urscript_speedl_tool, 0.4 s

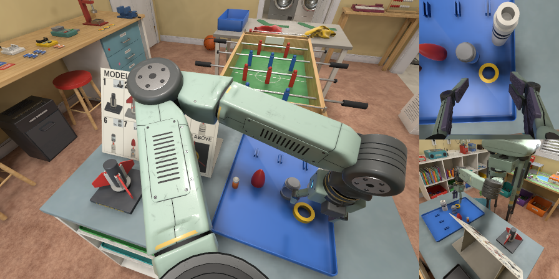R 263 465 228, 10 97 22, 93 -1 -38, 80. Base. Head 3 45. Camera 550, 0 71 71, 100 0 0

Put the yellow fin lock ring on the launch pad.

speedl(in_tool([-0.002, -0.001, 0.105, 0.00, 0.00, 0.02]), a=5)
rq_move(99)
set_base([0.000, 0.000, 0.000])
set_head([0.00, 0.00])
